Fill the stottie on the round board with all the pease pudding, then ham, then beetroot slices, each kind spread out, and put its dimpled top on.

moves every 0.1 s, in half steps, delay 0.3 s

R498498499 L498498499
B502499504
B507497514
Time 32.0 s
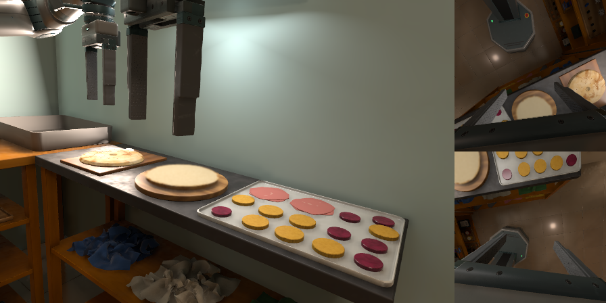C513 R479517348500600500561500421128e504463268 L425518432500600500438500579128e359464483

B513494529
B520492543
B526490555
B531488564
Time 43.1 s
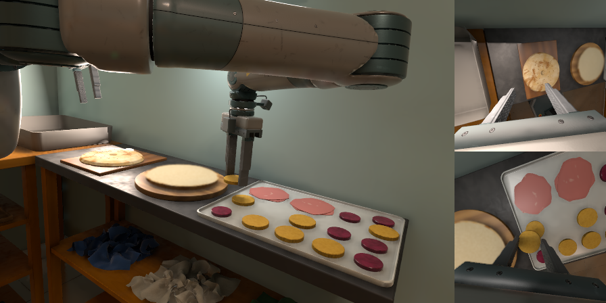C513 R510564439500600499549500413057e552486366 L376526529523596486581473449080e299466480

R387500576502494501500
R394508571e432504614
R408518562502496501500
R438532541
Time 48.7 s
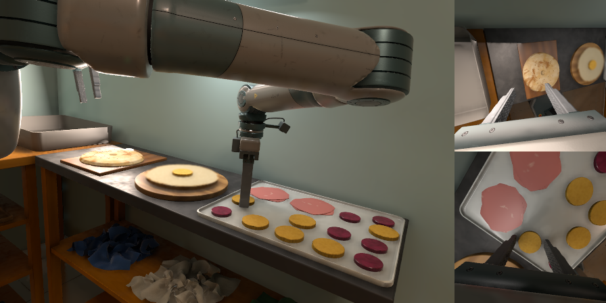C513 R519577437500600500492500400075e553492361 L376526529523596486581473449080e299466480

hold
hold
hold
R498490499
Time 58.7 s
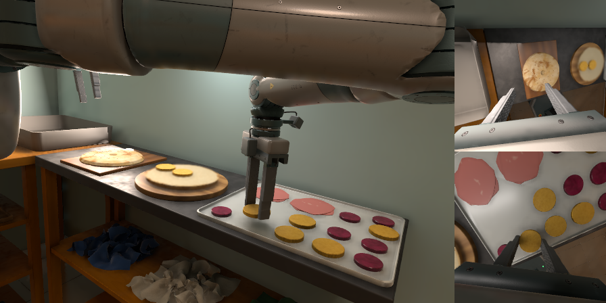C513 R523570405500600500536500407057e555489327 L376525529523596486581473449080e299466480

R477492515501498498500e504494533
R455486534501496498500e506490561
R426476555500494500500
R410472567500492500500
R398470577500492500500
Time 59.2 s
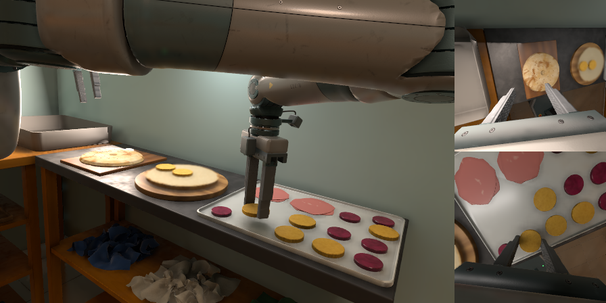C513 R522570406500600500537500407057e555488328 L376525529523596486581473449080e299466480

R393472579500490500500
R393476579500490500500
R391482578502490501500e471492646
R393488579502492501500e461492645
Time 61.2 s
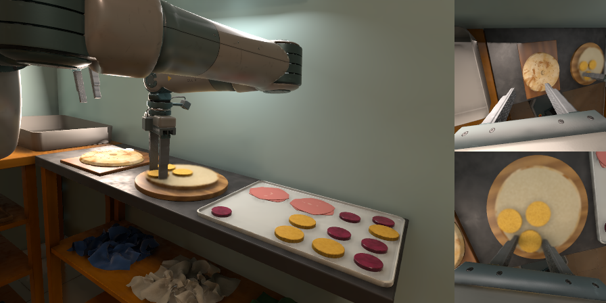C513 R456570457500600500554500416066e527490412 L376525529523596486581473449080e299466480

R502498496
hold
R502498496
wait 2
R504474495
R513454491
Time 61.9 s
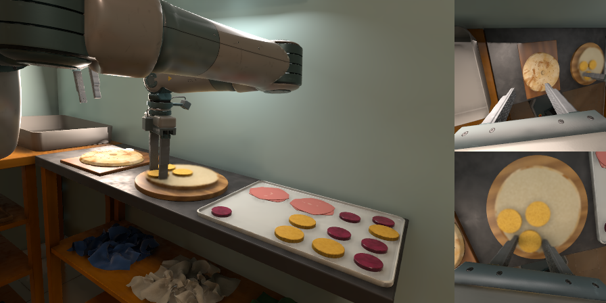C513 R456570457500600500554500416066e527490412 L376526529523596486581473449080e299466480

R545452475
R580468459500498500504
R607484445499496502500e571490403
R616494441e572492393
R618498440500496500500e565494389
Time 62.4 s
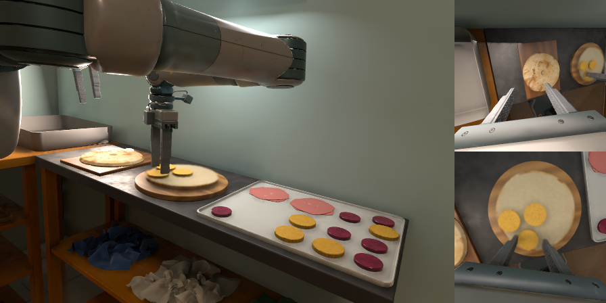C513 R459564456500600500554500416066e530487410 L376526529523596485581473449080e299466480

R616500441498496499505e561500387
R616500441e553502386
R616500441498498499500e547502385
R616502441501496498500e539500383
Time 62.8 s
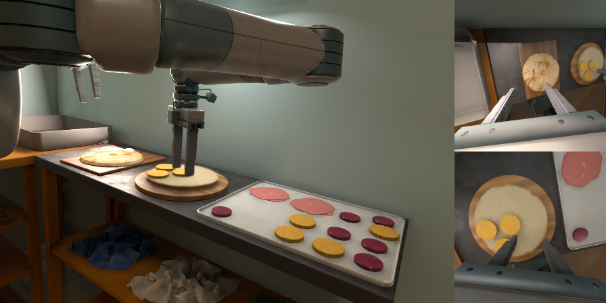C513 R478563446499600500556501417070e542486391 L376525529523596486581473449080e299466480

R616504441e533502387
R616508441500496500500e525502390
R615510442
R615514442498496499500
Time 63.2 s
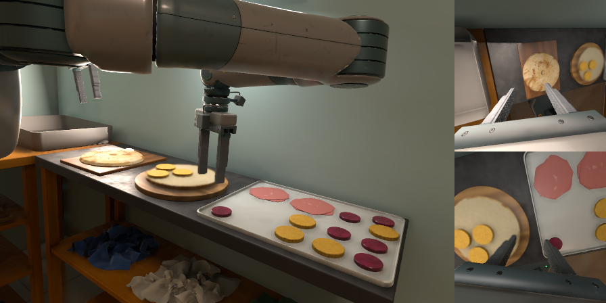C513 R495563438499600500557500418075e551486371 L376526529523596486581473449080e299466480

R615516442
R615518442499496497500
R613518441
R613518441501498498500
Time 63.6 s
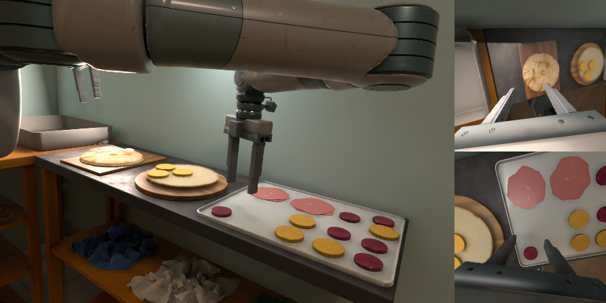C513 R518565427499600500559501420075e555486351 L376525529523596486581473449080e299466480

R609516444501498498500
R592514452
R572510462501498498500
R543504476
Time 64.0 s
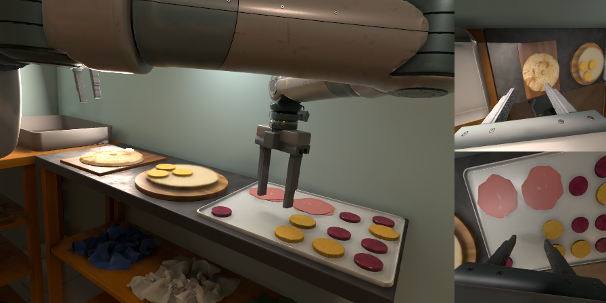C513 R537568417499600500561500421075e555488335 L376525529523596486581473449080e299466480

hold
hold
R498498499498500499500
hold
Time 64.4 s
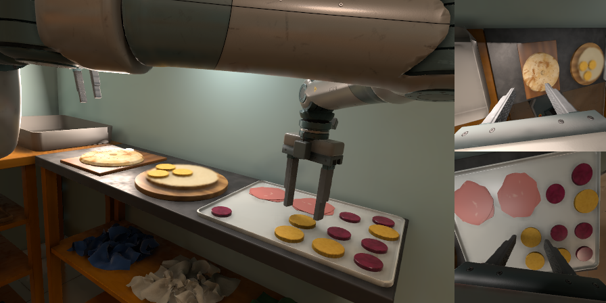C513 R551571410499600500562501421075e554488326 L376525529523596486581473449080e299466480

hold
R497512501
R494526504
R494536504
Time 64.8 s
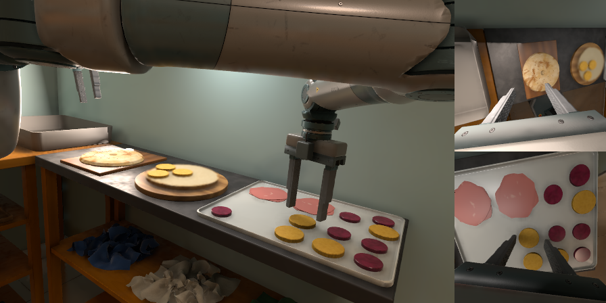C513 R552571410500600500562500422075e554488326 L376526529523596486581473449080e299466480

R496532503
R498520499
hold
hold
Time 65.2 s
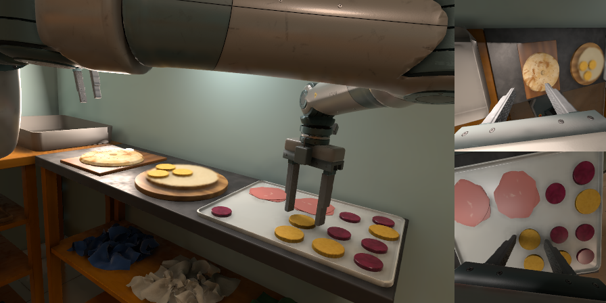C513 R552574410500600500562500422075e555489327 L376525529523596486581473449080e299466480

R498498499
R498498499500500500484
hold
hold
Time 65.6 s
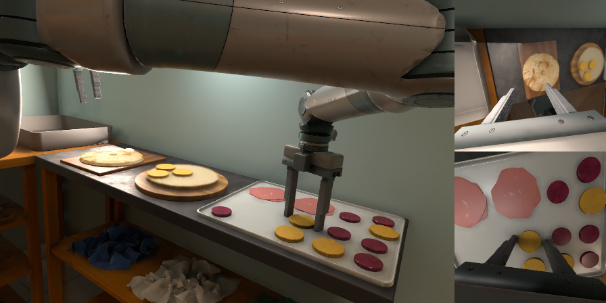C513 R552577410500600500562500422075e555489328 L376525529523596486581473449080e299466480

R498498499500500500497
hold
hold
R498490499
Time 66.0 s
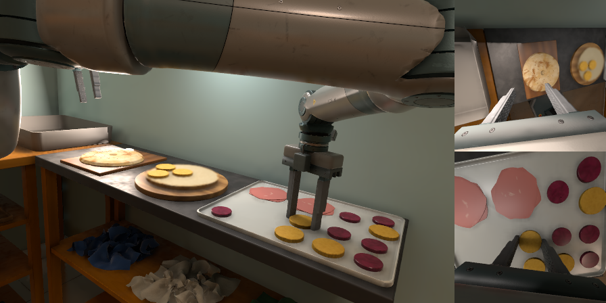C513 R552577410500600499562500422059e555489328 L376525529523596486581473449080e299466480

R498476499
R498462499
R498458499
R498466499
R498478499
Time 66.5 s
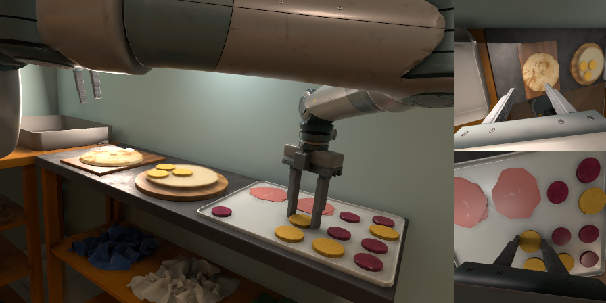C513 R552576410500600499562500422057e555489328 L376526529523596486581473449080e299466480

hold
hold
hold
hold
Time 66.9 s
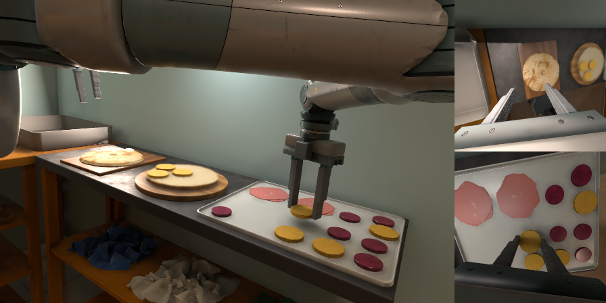C513 R552571411500600500562500422057e555488327 L376525529523596486581473449080e299466480

hold
R496498498
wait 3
R479494516e505494522
R458488537e505494545
R432482563501498498500e506492574
R416480577
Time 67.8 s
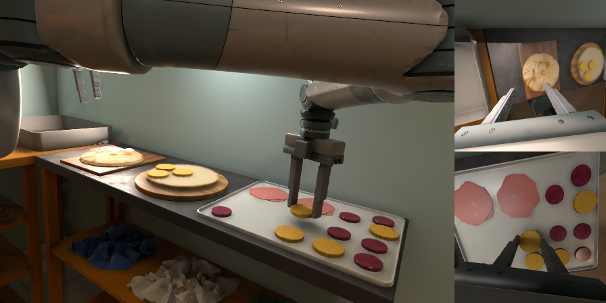C513 R551570411500600499562500422057e555488327 L376525529523596486581473449080e299466480

R406478588500496500500
R403478591
R403478591
R402478588502498501500e487492618
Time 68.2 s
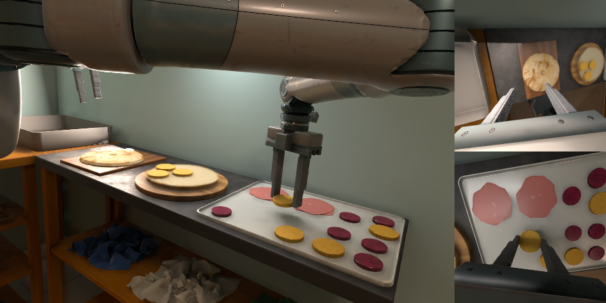C513 R542568419500600500563500422057e555487336 L376525529523596486581473449080e299466480

R404480589e480492619
R404482589e472490622
R403486591502498501500e467496624
R403490591e458494624
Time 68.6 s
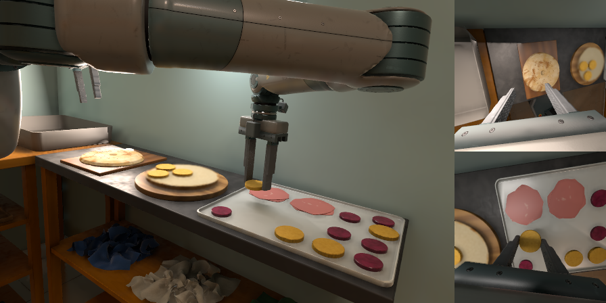C513 R524565437500600500564500423057e554487356 L376526529523596486581473449080e299466480

R401494590e453502624
R403496591500498500500e444500620
R403496591
R404500589
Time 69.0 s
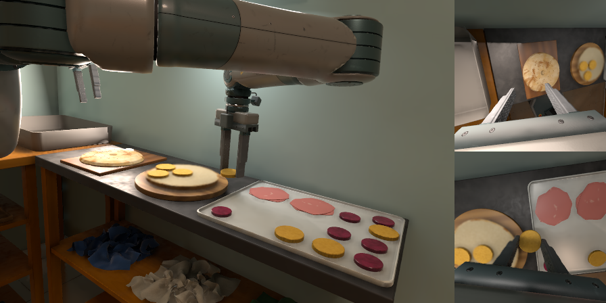C513 R509563451500600500564500423057e549485376 L376525529523596486581473449080e299466480

R403498591502498501500
R404500587
R412508582
R424520570503498499500
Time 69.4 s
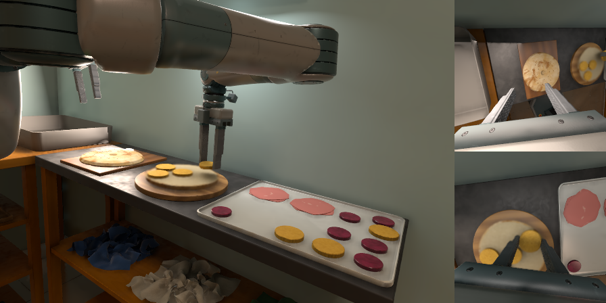C513 R491563469500600499565499424057e539485397 L376526529523596486581473449080e299466480

R450532544
R475538519
R494528504
R501514498502500501509
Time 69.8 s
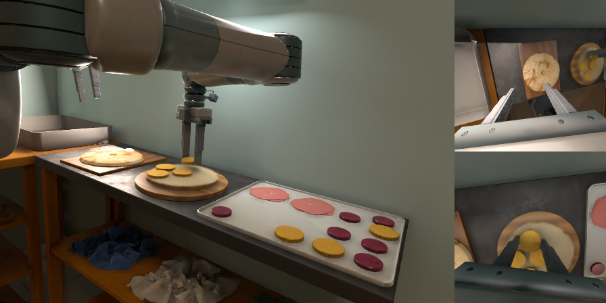C513 R477564481500600499566500425057e527487413 L376526529523596486581473449080e299466480

hold
hold
hold
hold
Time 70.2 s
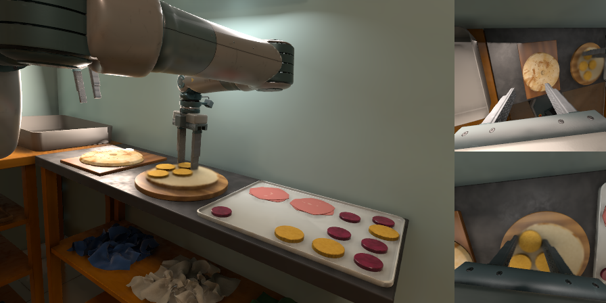C513 R474570484500600500566500425066e524490416 L376525529523596486581473449080e299466480

R502500496
R504500497
hold
R504498497
hold
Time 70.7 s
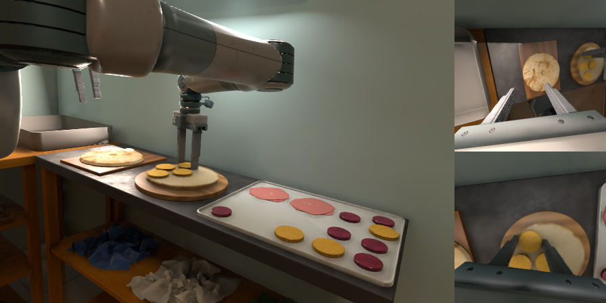C513 R474570484500600500566500425066e524490416 L376526529523596486581473449080e299466479

hold
hold
R503472493
R511452483
R532450453500502500500
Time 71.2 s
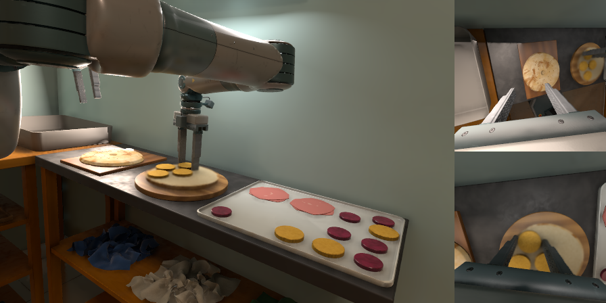C513 R474570484500600500566500425066e524490416 L376526529523596486581473449080e299466479

R554468422500506500504e558478435
R574486398e574488411
R580496390499508502500e576494399
R581498388499506502500e571502390
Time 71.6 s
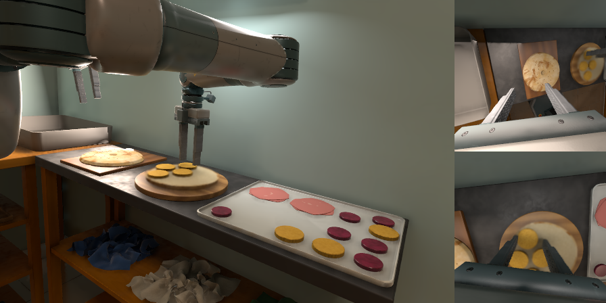C513 R476564482500600500566500425066e527487413 L376526529523596485581473449080e299466480

R578498389499508502505e562500390
R578498389498506499500e559502387
R578500389498508499500e552502383
R579502387498506499500e548504379
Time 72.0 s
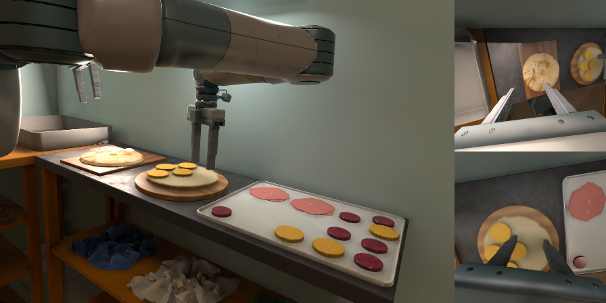C513 R489563464500600501563501422070e540485396 L376525529523596486581473449080e299465480

R579506387498508499500e541504375
R578508389498506499500e533506372
R577510391498508499500e527504371
R577512391
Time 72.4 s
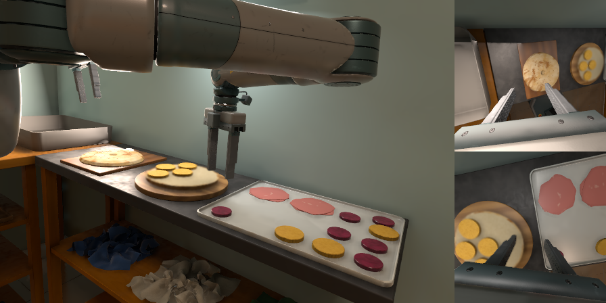C513 R503563445500600501559501420075e550485374 L376525529523596486581473449080e299465480

R577516391500508500500
R577518388
R578518389498508499500
R576518390498508499500
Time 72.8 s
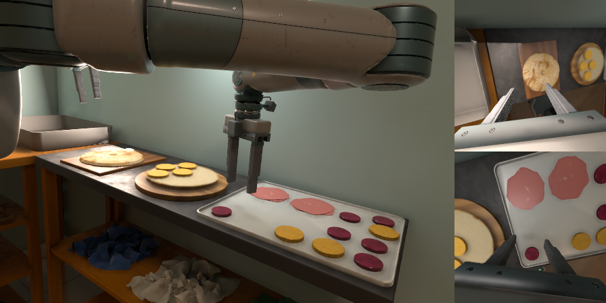C513 R517565426500600501556500417075e555486351 L376526529523596486581473449080e299466480

R574518394498508499500
R564516409
R550510429500504500500
R530506457
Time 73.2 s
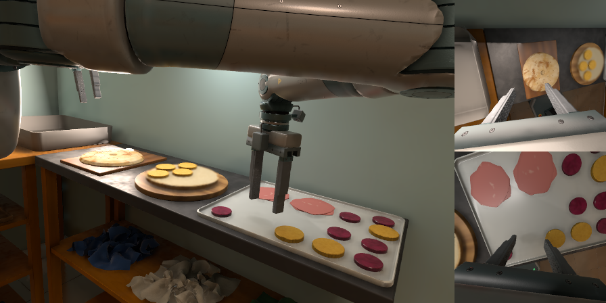C513 R530568408500600500552500415075e555487327 L376525529523596486581473449080e299466480

hold
hold
hold
hold
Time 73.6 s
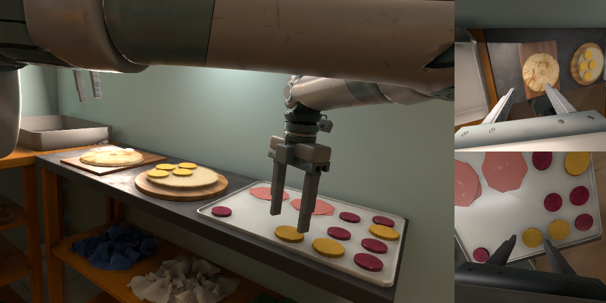C513 R540571394499600501550501413075e551487311 L376525529523596486581473449080e299466480

hold
hold
R496496500
hold
hold
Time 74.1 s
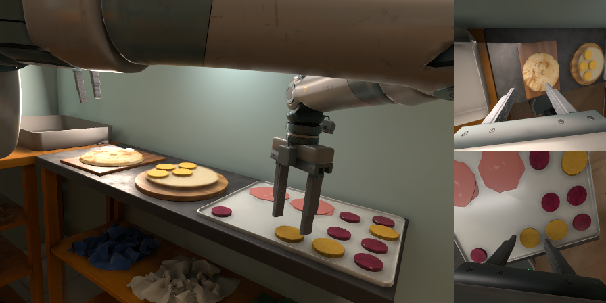C513 R540571394500600500550500413075e551487310 L376525529523596486581473449080e299466480

R497498501
hold
hold
hold
R501512498
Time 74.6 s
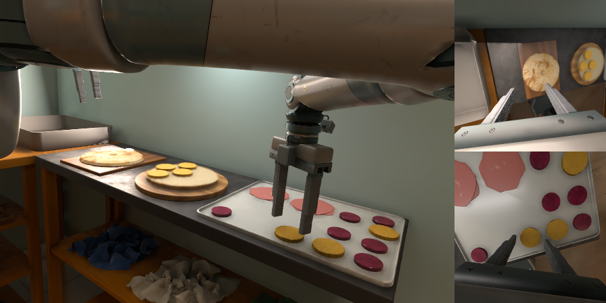C513 R540571394500600500550500413075e551487310 L376525529523596486581473449080e299466480

R504526497
R502536496
R499532497
R498520499
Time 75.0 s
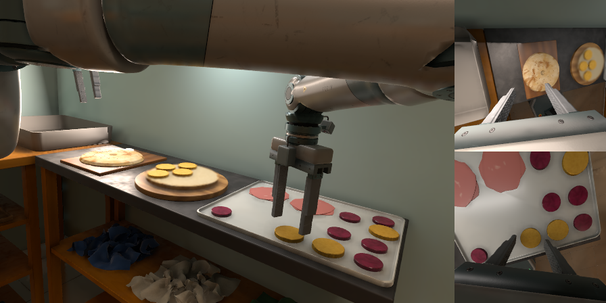C513 R540572394500600500550501413075e551488311 L376525529523596486581473449080e299466480

hold
R498502499
hold
R498498499500500500483
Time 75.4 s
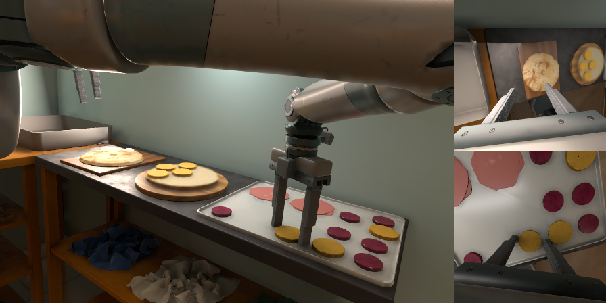C513 R540577394500600500550500413075e552488312 L376525529523596486581473449080e299466480

hold
hold
hold
R498490499
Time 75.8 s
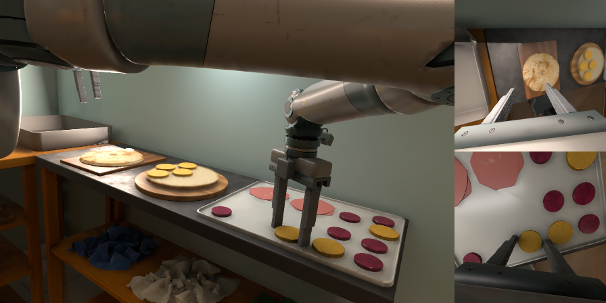C513 R540577394500600500550500413059e552488312 L376525529523596486581473449080e299466480

R498476499
R498464499
R498458499
R499466497
R498478499
